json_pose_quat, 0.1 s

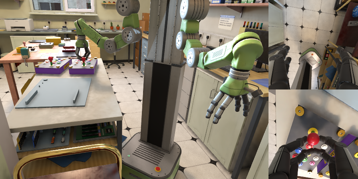R 79 -617 113, -3 -7 -100, 89 -45 1, 26, tips 18 -21 146, 18 22 147, -18 5 141, -18 -5 141. L 417 461 139, 0 0 -100, 79 -62 0, 126, tips 18 74 147, 18 -74 147, -18 -74 147, -18 74 147. Base. Camera 1109 442 494, -80 -45 -41, -50 86 3
{"right": {"position": [0.079, -0.617, 0.113], "rotation": [0.022, 0.852, 0.523, -0.030], "gripper": 0.026, "thumb": [0.018, -0.021, 0.146], "index": [0.018, 0.022, 0.147], "middle": [-0.018, 0.005, 0.141], "ring": [-0.018, -0.005, 0.141]}, "left": {"position": [0.417, 0.461, 0.139], "rotation": [0.000, -0.899, -0.438, 0.001], "gripper": 0.126, "thumb": [0.018, 0.074, 0.147], "index": [0.018, -0.074, 0.147], "middle": [-0.018, -0.074, 0.147], "ring": [-0.018, 0.074, 0.147]}, "base": [0.000, 0.000, 0.000]}

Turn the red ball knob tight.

{"right": {"position": [0.074, -0.614, 0.116], "rotation": [0.016, 0.919, 0.394, -0.031], "gripper": 0.011, "thumb": [0.019, 0.012, 0.129], "index": [0.018, -0.027, 0.116], "middle": [-0.018, -0.023, 0.122], "ring": [-0.018, 0.023, 0.122]}, "left": {"position": [0.417, 0.462, 0.139], "rotation": [-0.001, -0.899, -0.438, 0.001]}}
